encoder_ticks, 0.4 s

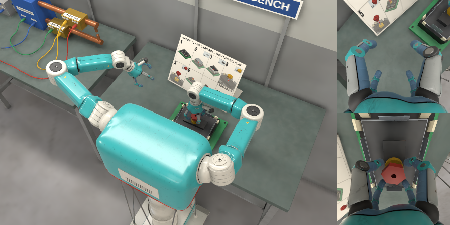R joints 80 21 -76 95 80 -88 -47, 389 -1 109, 1 -1 -100, -71 70 -2, 61, tips 0 -37 123, 37 0 123, 0 37 123, -37 0 123. L joints 40 94 -40 128 -91 51 -46, 425 323 217, 44 -35 -83, -15 -94 31, 94, tips 0 53 124, 54 0 123, 0 -54 123, -54 0 123. Torso joints 511. Base. Camera -478 -401 1522, 48 31 -82, 50 -87 -4
2955,2287,1185,3127,2957,1051,1518,61,0,-37,123,37,0,123,0,37,123,-37,0,123,2507,3116,1598,3501,1012,2629,1525,94,0,53,124,54,0,123,0,-54,123,-54,0,123,511,0,0,2048

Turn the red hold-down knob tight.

2975,2293,1162,3131,2974,1075,948,61,0,-37,123,36,0,123,0,38,123,-38,0,123,2507,3116,1598,3501,1012,2630,1525,94,0,53,124,54,0,123,0,-54,123,-54,0,123,511,0,0,2048
